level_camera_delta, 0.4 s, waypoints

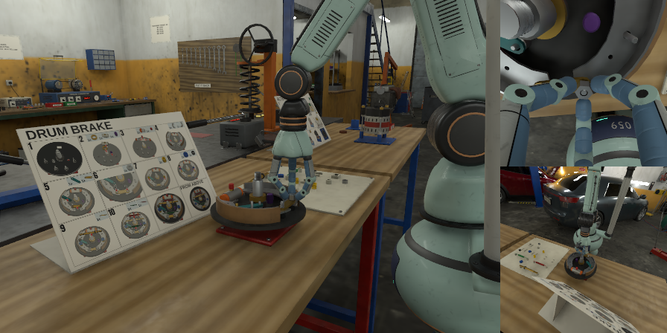R 95 267 782, 0 100 0, 92 0 39, 19, tips 0 -17 146, 15 9 147, -15 9 147. Base. Camera 355, 0 25 97, 100 1 0

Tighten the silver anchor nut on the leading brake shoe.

R500494500500395500501t500499501i500500500m500500500 B500500500
